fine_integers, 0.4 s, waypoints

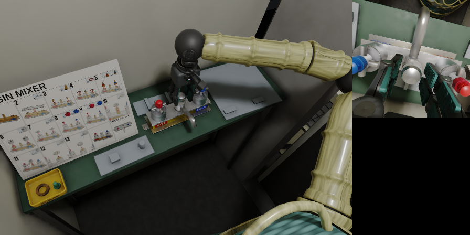R 652 -81 122, 0 0 -100, -12 99 0, 42. Base. Camera 147 155 832, 50 -22 -84, -29 -95 8
65186,-8055,12182,-1910,31358,37,4238,0,0,0

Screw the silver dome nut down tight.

65160,-8032,12238,-1768,31371,70,2242,-6,4,-3
